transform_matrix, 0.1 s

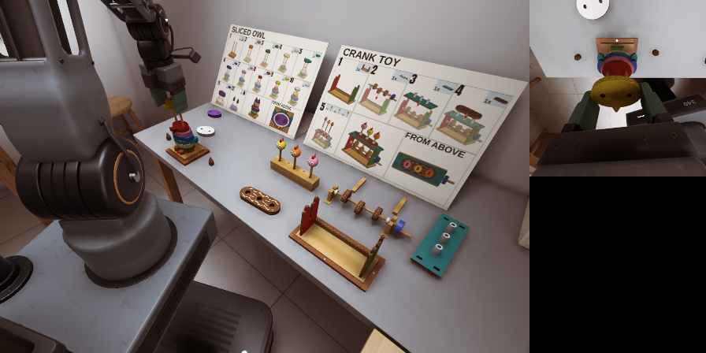R 419 119 921, 0 0 -100, -27 -96 0, 65. Base. Camera -122 -317 1227, 71 23 -67, 29 -96 -2
matrix: 0.964 -0.267 0.003 0.419 -0.267 -0.964 -0.001 0.119 0.003 0.000 -1.000 0.921; gripper: 0.065
base: 0.000 0.000 0.000

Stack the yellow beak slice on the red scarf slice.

matrix: 0.964 -0.267 0.003 0.417 -0.267 -0.964 0.000 0.120 0.003 -0.001 -1.000 0.912; gripper: 0.062
